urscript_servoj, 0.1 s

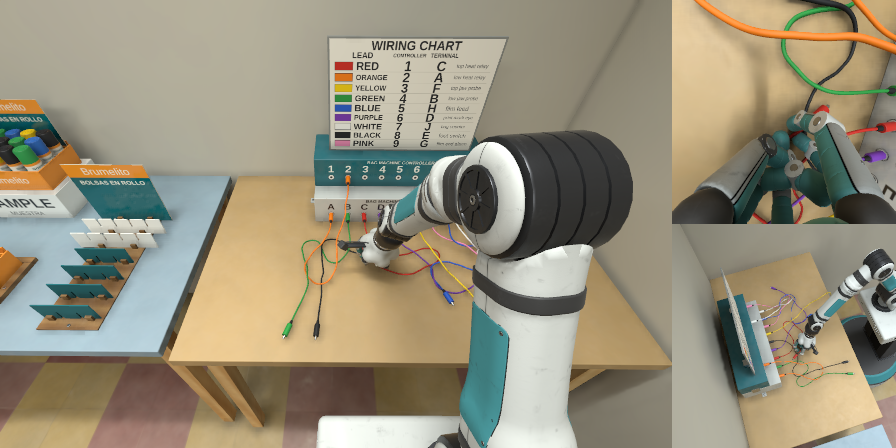R joints -7 22 122 20 17 38, 582 89 853, 34 14 -93, 64 -76 12, 21, tips 0 25 106, 18 -6 147, 11 15 147, 4 -11 124, 23 9 79. Torso joints 608. Base. Head 0 45. Camera 23 187 1557, 71 0 -71, 0 -100 0
servoj([-0.1217, 0.3785, 2.1238, 0.3464, 0.2924, 0.6606])
rq_move(221)
set_thumb([0.000, 0.025, 0.106])
set_index([0.018, -0.006, 0.147])
set_middle([0.011, 0.015, 0.147])
set_ring([0.004, -0.011, 0.124])
set_little([0.023, 0.009, 0.079])
set_torso([0.608])
set_base([0.000, 0.000, 0.0000])
set_head([0.0011, 0.7847])

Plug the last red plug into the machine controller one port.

servoj([-0.1208, 0.3750, 2.1293, 0.3498, 0.2906, 0.6564])
rq_move(209)
set_thumb([0.000, 0.028, 0.100])
set_middle([0.010, 0.015, 0.146])
set_ring([0.013, -0.016, 0.112])
set_little([0.021, 0.007, 0.092])
set_base([0.000, 0.000, 0.0001])
